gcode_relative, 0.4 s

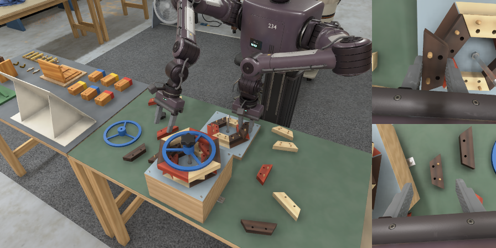R 671 -47 162, 42 0 -91, 0 -100 0, 64. L 396 132 78, 0 1 -100, 23 -97 -1, 32. Base. Camera 1103 593 822, -49 -58 -65, -73 68 -5

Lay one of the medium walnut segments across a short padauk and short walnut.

T1 G91 G1 X34.4 Y-20.6 Z-76.9 A-0.2 B1.1 C1.8 S63.6
T2 G91 G1 X-0.5 Y-10.1 Z-6.3 A-0.2 B0.0 C1.3 S0.3
